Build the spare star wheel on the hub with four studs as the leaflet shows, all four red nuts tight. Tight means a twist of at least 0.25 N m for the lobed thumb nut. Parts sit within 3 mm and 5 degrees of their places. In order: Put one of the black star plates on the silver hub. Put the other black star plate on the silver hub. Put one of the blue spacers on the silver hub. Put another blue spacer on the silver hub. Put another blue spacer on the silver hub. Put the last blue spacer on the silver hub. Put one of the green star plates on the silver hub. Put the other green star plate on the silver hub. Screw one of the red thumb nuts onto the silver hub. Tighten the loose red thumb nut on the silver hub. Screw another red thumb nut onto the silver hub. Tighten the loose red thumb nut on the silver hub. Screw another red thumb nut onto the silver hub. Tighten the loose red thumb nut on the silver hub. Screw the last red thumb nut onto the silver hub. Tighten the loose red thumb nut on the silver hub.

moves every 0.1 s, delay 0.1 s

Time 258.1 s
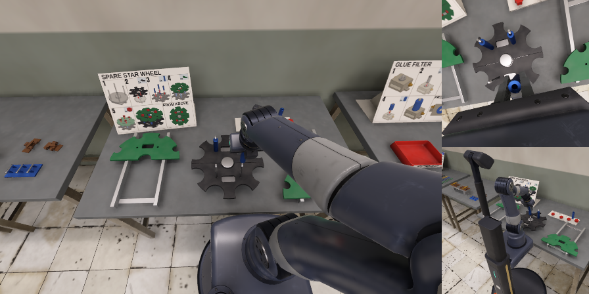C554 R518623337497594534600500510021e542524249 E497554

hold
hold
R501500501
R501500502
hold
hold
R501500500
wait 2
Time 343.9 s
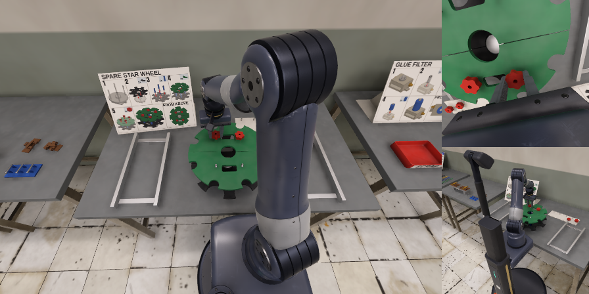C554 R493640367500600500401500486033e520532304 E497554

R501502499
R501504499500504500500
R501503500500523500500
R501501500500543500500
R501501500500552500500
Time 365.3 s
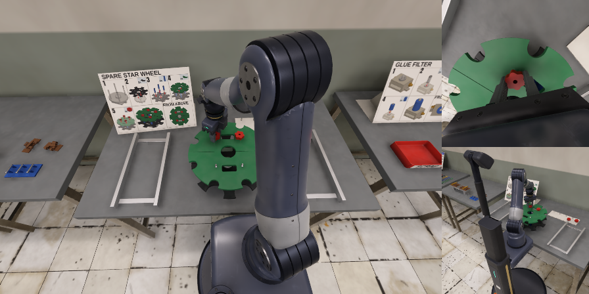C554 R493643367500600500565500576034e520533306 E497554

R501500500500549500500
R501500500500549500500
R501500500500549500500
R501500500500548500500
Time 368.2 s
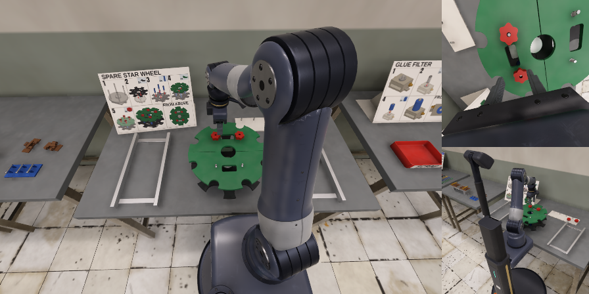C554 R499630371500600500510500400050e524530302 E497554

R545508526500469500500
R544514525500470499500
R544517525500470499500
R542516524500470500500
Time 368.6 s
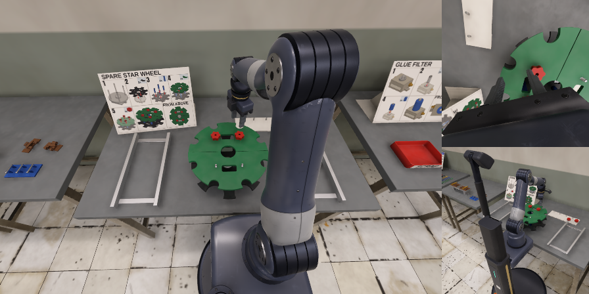C554 R518634382500600500553500415050e529533309 E497554

R543516525500469500500
R544517525501469500500
R543517525501469500500
R542516524500470499500
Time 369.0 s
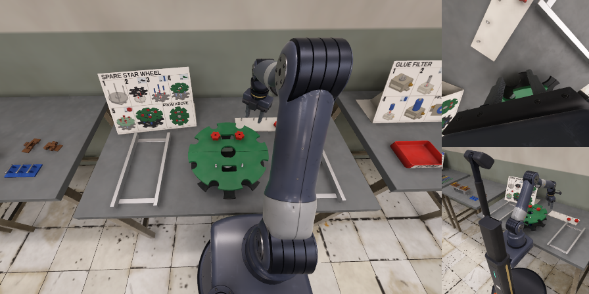C554 R537642394500600500586500448050e536540320 E497554

R544516525500469499500
R544516525501469500500
R543517524501470500500
R541519524500471500500
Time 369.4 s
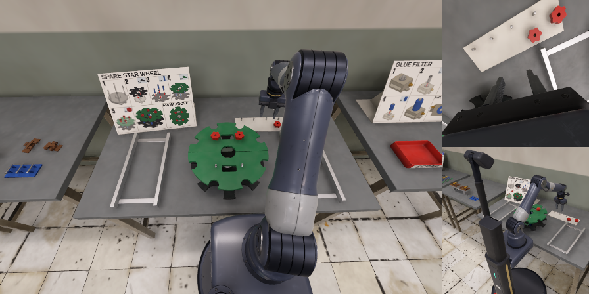C554 R556649405500600500600500493050e545550330 E497554

R540523523500471500500
R536527521501474500500
R527528515501481499500
R516525508501488499500
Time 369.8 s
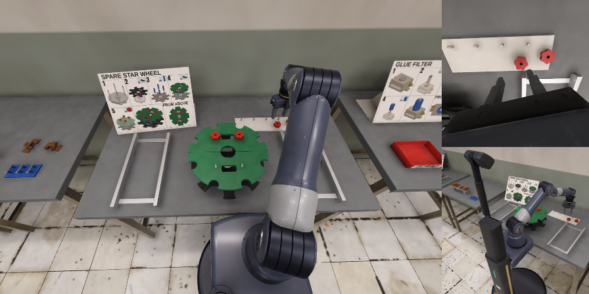C554 R572660415500600499595501533050e554564340 E497554

R507517503
R502508501500498500500
hold
R499500499
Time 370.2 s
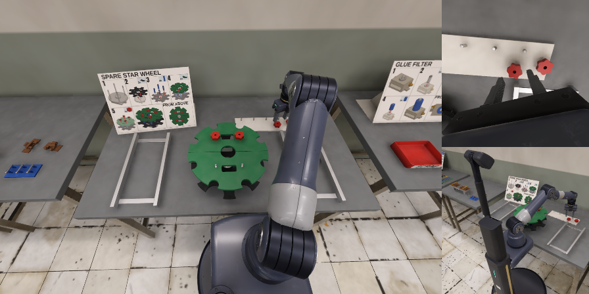C554 R575666417500600499591500541050e557571344 E497554

hold
hold
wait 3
R499499499
hold
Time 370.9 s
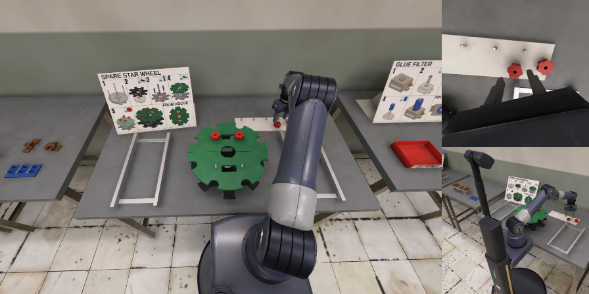C554 R575667417500600499591500540050e557571344 E497554

hold
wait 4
R500506499
R500513499
R500518498
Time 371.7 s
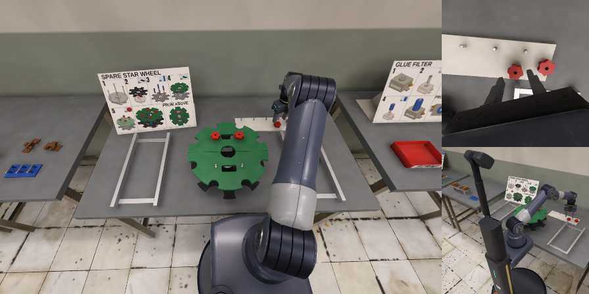C554 R575669417500600500591500540050e557571344 E497554

R500519498
R500516499
R500512499
R500505499
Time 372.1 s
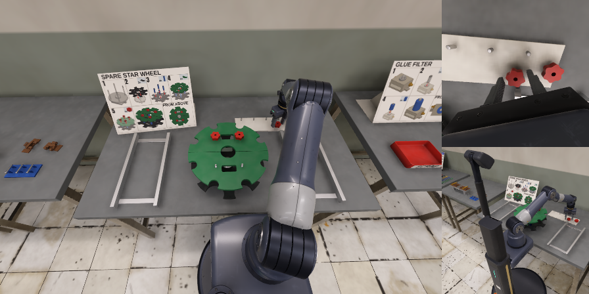C554 R575676417500600499591500540050e557575346 E497554

R500501499
hold
R500500499501500500460
R500500499501500500460
R500499499500500500460
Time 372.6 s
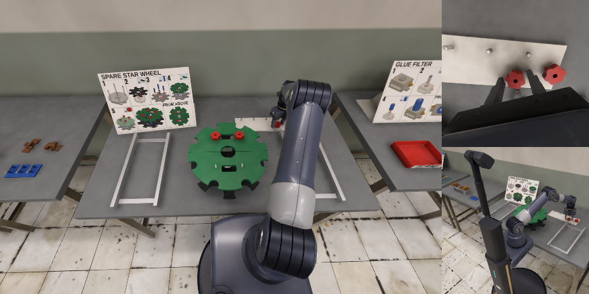C554 R575678417500600500591500540044e557576346 E497554

R500499499500500500464
R500499499
hold
hold
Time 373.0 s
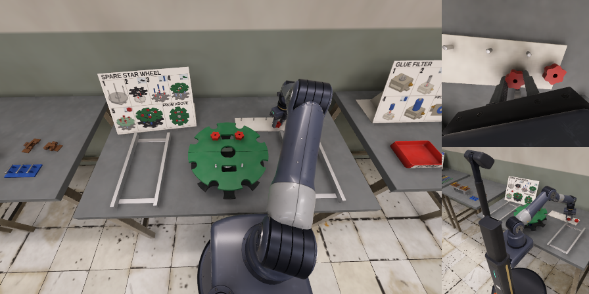C554 R575677417500600500591500540034e557576346 E497554

R499488499500499500500
R498476497500498500500
R495464491500493500500
R490457484500486500500
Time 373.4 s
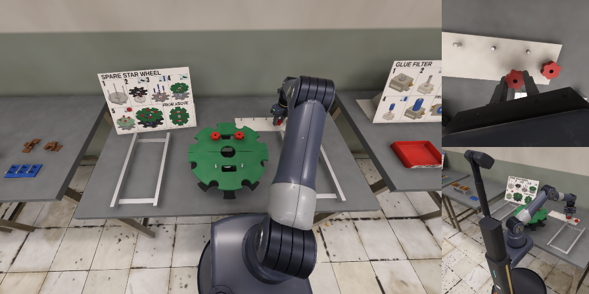C554 R574671416500600500590500543034e557573344 E497554

R484455475500478500500
R479459468499471500500
R476465463499467500500
R474469460499464500500
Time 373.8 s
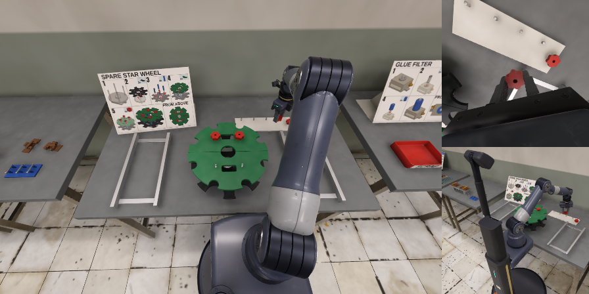C554 R567652405500600500569499573034e552555334 E497554

R473474459499463500500
R472477457500462500500
R472480456500461500500
R471481455499460500500
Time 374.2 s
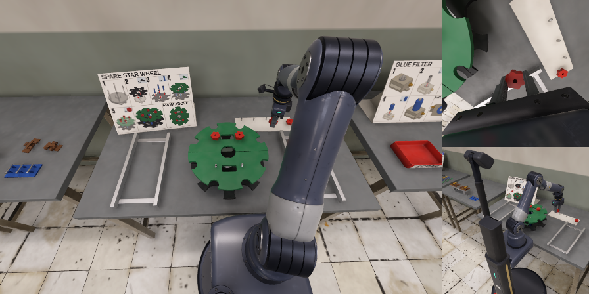C554 R555642386501600501518499598034e545539318 E497554

R471484455499460500500
R470485454499458500500
R470486455499459500500
R470486454499459501500
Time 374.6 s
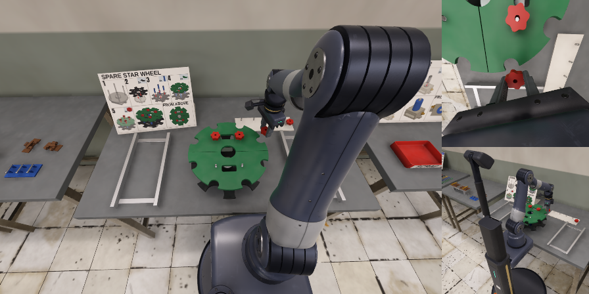C554 R540634364501600501451500587034e538527295 E497554

R470487454499458501500
R470489455499459500500
R470492454499459500500
R471496455499460501500
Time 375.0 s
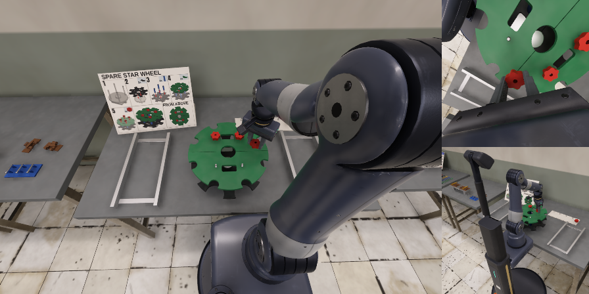C554 R527629344501600501409501541034e536522275 E497554

R476503463499466501500
R481509472500474500500
R489509484500485500500
R497506495
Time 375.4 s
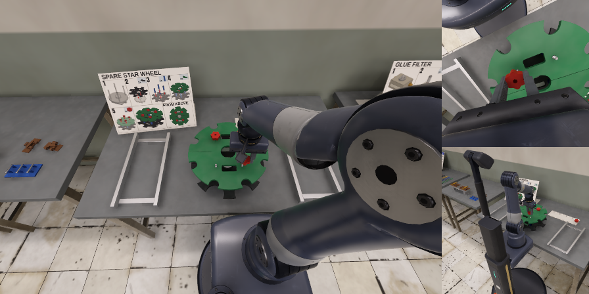C554 R519632331501600501400501502034e536522266 E497554

R500503500499499501500
hold
R501500500
hold
hold
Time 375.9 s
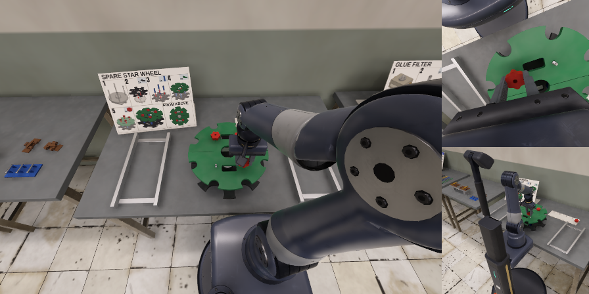C554 R519633331500600500400500501034e536522267 E497554

hold
hold
R501500501
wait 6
R500505505
R500510509
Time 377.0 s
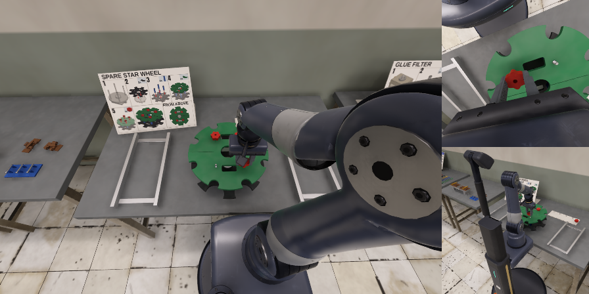C554 R519633332500600500400500501034e536522269 E497554

R501511508
R501510504
R500508501
R500506500
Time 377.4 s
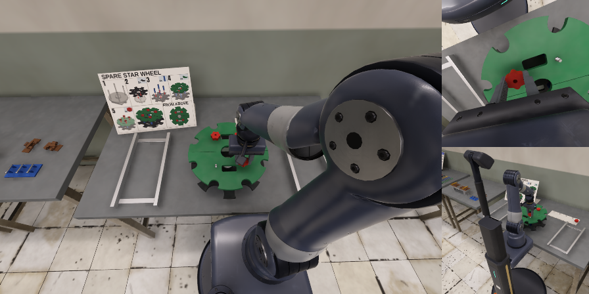C554 R519638334500600500400500501034e535522274 E497554

R501505500
R501505500
hold
hold
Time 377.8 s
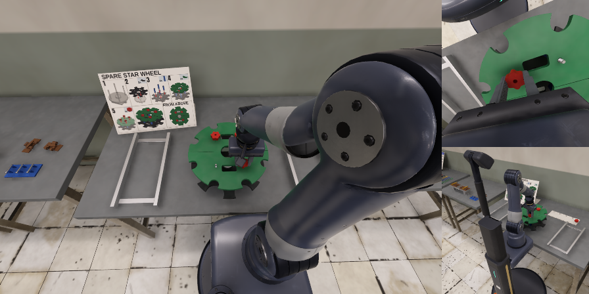C554 R519641335500600500400500501034e534523277 E497554

hold
R500502500
R501505500500504500500
R501504500500523500500
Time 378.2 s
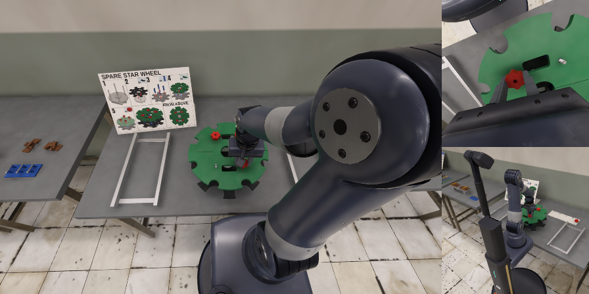C554 R519641335500600500400500502034e534523277 E497554

R501502500500543500500
R501502500500553500500
R501502500501555500500
R501502500500554500500
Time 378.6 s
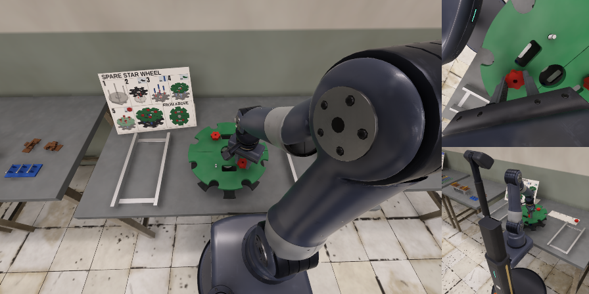C554 R519642335500600500427500569034e534523277 E497554

R501502500500554500500
R501502500501555500500
R501502500500554500500
R501502500500555500500
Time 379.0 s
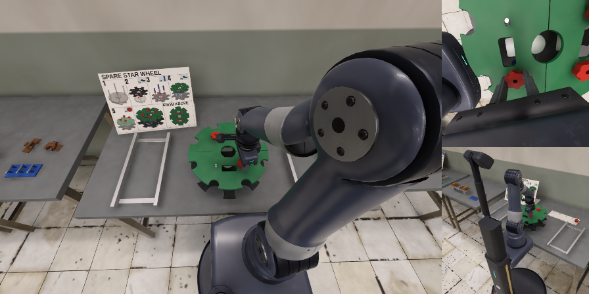C554 R519642335500600500490500599034e534523277 E497554

R501502500501555500500
R501502500500555500500
R501502500500555500500
R501502501500555499500
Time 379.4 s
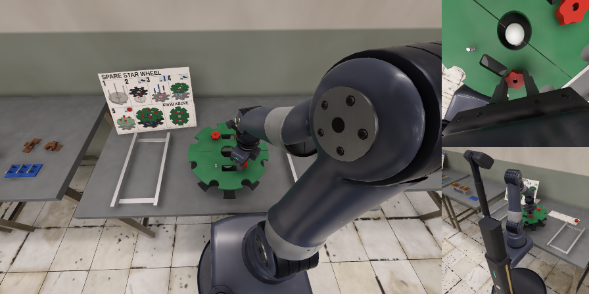C554 R519642335500600500567500574034e534523278 E497554

R501502501500554499500
R501502501500555500500
R501502501500554500500
R501502501500555499500
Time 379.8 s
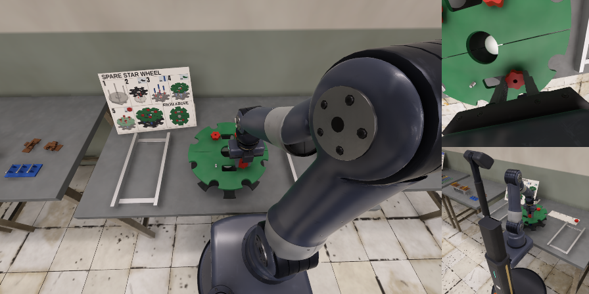C554 R519642335500600500600500492034e534523278 E497554

R501502501500555499500
R501502501500555500500
R501502501500555500500
R501502501500554499500
